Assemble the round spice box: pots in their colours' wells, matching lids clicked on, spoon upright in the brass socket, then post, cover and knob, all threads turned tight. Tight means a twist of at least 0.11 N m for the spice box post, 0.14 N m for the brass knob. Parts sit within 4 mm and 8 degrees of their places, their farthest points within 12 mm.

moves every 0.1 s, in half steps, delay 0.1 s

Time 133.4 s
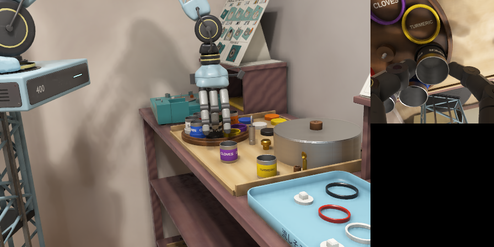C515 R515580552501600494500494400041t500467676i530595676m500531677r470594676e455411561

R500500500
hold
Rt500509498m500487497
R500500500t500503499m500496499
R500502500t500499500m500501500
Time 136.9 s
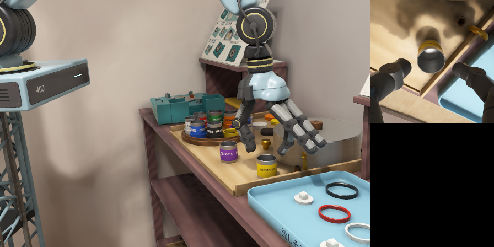C515 R541577478505600496577493436059t500458676i530621661m500540678r470625657e474413502

hold
R500514500i500503497
R498528499
R499536497i500503497
R500530500t500501500i500506495m500499500
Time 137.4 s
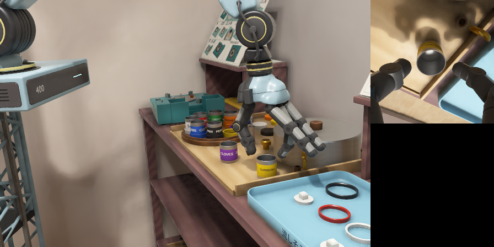C515 R540579478506600495576493436059t500458676i530619662m500540678r470625657e475414501

R500518500t500505500m500495500
R500510500t500508500m500492500
R500504500t500511500m500489500
Rt500501500m500498500
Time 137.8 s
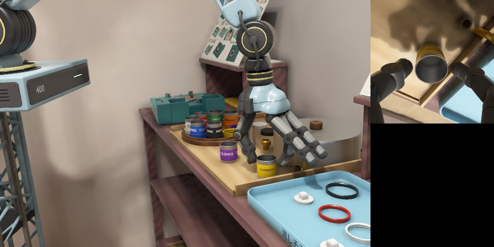C515 R541584478505600495576493436052t500461676i530623658m500536678r470625657e477417501

Rt500505499i500499501m500493499r500497503
Rt500508498i500495505m500487497r500493506
Rt500512497i500491508m500483495r500493506
Ri500491507r500492506
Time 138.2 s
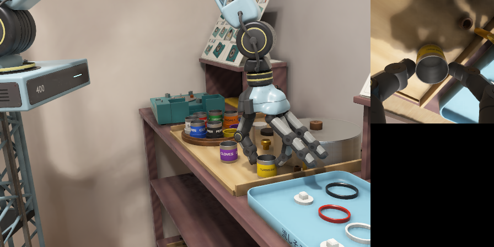C515 R541584478506600495576493436042t500465675i530623659m500531678r470622659e478417501

R500498500t500513497i500492506m500483495r500492506
R500488500i500492506r500492506
R501474503i500492505m500484496r500492505
R497456517t500512497i500492505r500492505
